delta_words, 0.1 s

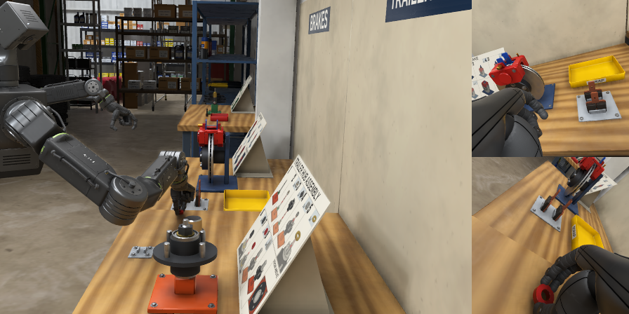R -166 507 1563, 0 100 0, 23 0 97, 20, tips 13 22 104, 20 55 105, 6 56 105, -8 34 48, -18 34 44. L -425 327 1999, 16 94 -31, -89 1 -46, 37, tips 12 -5 95, 13 -73 96, 5 -36 62, -9 -34 55, -18 -33 49. Base. Camera 1368, 1 21 98, 100 -2 0

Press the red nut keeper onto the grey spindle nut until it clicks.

R right 5 up 32 near 38 cw 1 close 15t502518495i499491497m500492497r500500500l500500500 L right 0 tipaway 0 open 1t500500500m500500499l500500500 B500500500
